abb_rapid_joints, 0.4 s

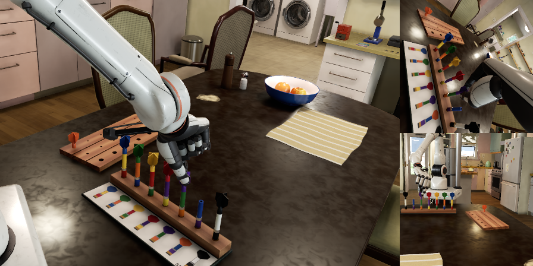R joints 14 -4 137 56 42 -141, 516 18 156, 29 -11 -95, 52 85 6, 0, tips 21 55 175, 23 79 177, 10 64 89, -15 61 79, -31 59 72. Torso joints 461. Camera 102 -638 659, 50 74 -45, 85 -51 11
MoveAbsJ [13.6,-3.8,137.2,55.8,42.2,-141.3], vmax, fine, tool0;
g_MoveTo 0.0;
Set_thumb [20.8,55.3,175.4];
Set_index [22.9,79.0,177.3];
Set_middle [9.6,64.4,89.4];
Set_ring [-14.7,61.4,79.4];
Set_little [-31.4,59.1,71.9];
Set_torso [460.6];

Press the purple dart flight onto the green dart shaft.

MoveAbsJ [13.5,-3.3,137.2,56.0,41.9,-141.5], vmax, fine, tool0;
Set_thumb [25.4,84.8,163.4];
Set_index [28.9,49.6,163.8];
Set_middle [9.5,64.3,89.2];
Set_ring [-15.0,61.7,79.1];
Set_little [-30.8,59.1,71.8];
